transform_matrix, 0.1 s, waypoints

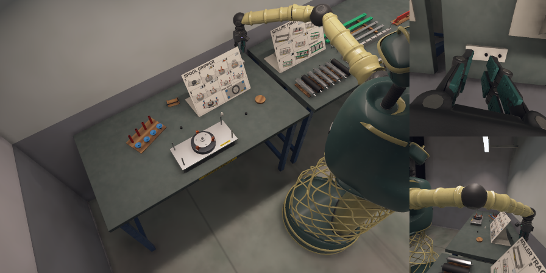R 917 -528 991, -1 0 -100, 66 75 -1, 26. Base. Camera 266 916 2289, 34 -44 -83, -88 -47 -11
matrix: -0.751 0.660 -0.005 0.917 0.660 0.751 -0.004 -0.528 0.001 -0.006 -1.000 0.991; gripper: 0.026
base: 0.000 0.000 0.000

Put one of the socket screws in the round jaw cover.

matrix: -0.765 0.645 0.003 0.927 0.645 0.765 -0.006 -0.500 -0.006 -0.003 -1.000 0.937
